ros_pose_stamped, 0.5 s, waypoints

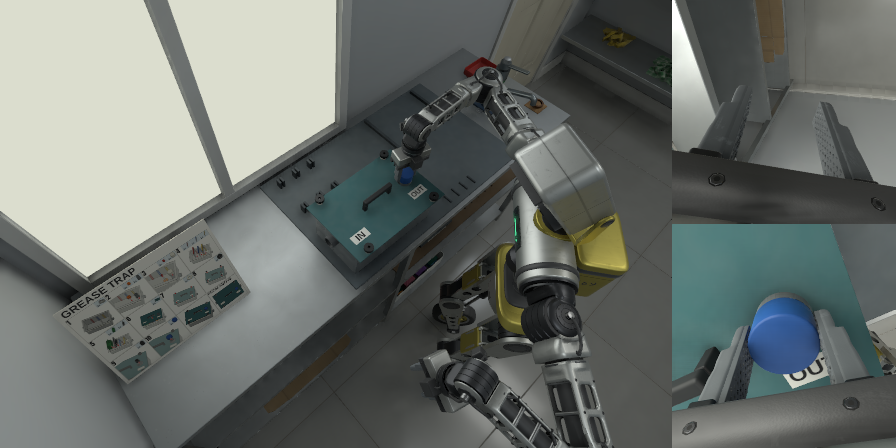R 375 -263 194, 1 0 -100, -80 -60 0, 48. L 289 366 262, 29 -11 -95, -54 80 -26, 50. Base. Camera 460 562 1219, 8 -50 -86, -98 -18 1
right_pose: {position: {x: 0.3751, y: -0.2633, z: 0.1938}, orientation: {x: -0.894, y: 0.448, z: -0.003, w: 0.001}}
right_gripper: {position: 0.0477}
left_pose: {position: {x: 0.2886, y: 0.3659, z: 0.2620}, orientation: {x: -0.297, y: 0.942, z: -0.099, w: 0.122}}
left_gripper: {position: 0.0496}
base: {forward: 0.0000, left: 0.0000, turn_left: 0.000}

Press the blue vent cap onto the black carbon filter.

right_pose: {position: {x: 0.3751, y: -0.2639, z: 0.1817}, orientation: {x: -0.894, y: 0.448, z: 0.000, w: 0.000}}
right_gripper: {position: 0.0384}
left_pose: {position: {x: 0.2896, y: 0.3653, z: 0.2618}, orientation: {x: -0.297, y: 0.942, z: -0.098, w: 0.121}}
base: {forward: 0.0000, left: 0.0001, turn_left: 0.000}
